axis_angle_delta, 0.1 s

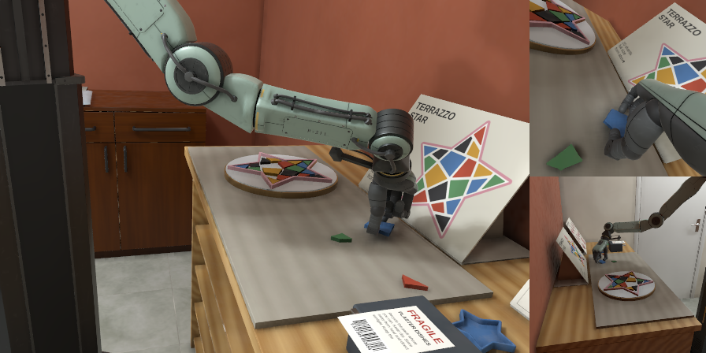R 554 427 22, 0 0 -100, -13 99 0, 23, tips 22 26 129, 23 85 131, 8 52 82, -14 48 73. Base. Camera 854 -368 409, -58 74 -34, 77 63 7

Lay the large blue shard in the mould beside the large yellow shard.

position: -0.8 0.2 1.9; rotation: 0.01 0.01 1.00 1.0; gripper: 0.8; thumb: 0.0 0.4 -0.1; index: 0.0 -0.5 -0.2; middle: 0.1 0.0 -0.4; ring: 0.0 0.1 -0.3
base: 0.0 0.0 0.0
